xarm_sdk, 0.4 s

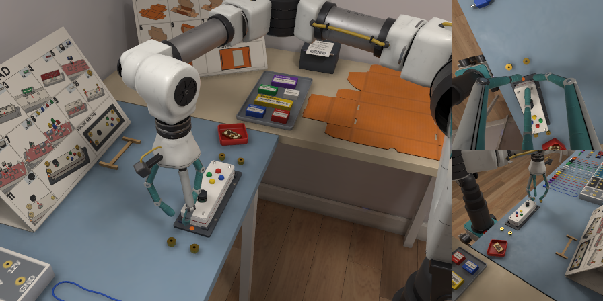R 506 71 857, -1 0 -100, 73 -68 0, 30, tips 0 -22 200, 19 11 199, -19 11 199. Base. Camera 197 564 1470, 31 -72 -62, -92 -40 1
arm.set_servo_cartesian([505.6, 70.9, 856.5, -179.7, 0.4, 46.9])
arm.set_gripper_position(147)
arm.move_thumb(0.0, -21.8, 199.6)
arm.move_index(18.5, 10.5, 199.3)
arm.move_middle(-18.6, 10.7, 199.5)
base.move(0.0, 0.0, 0.0)

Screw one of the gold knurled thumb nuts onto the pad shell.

arm.set_servo_cartesian([510.7, 111.0, 846.4, -180.0, -0.1, 66.8])
arm.set_gripper_position(152)
arm.move_thumb(0.0, -21.3, 199.7)
arm.move_index(19.0, 11.0, 199.5)
arm.move_middle(-19.0, 10.4, 199.5)
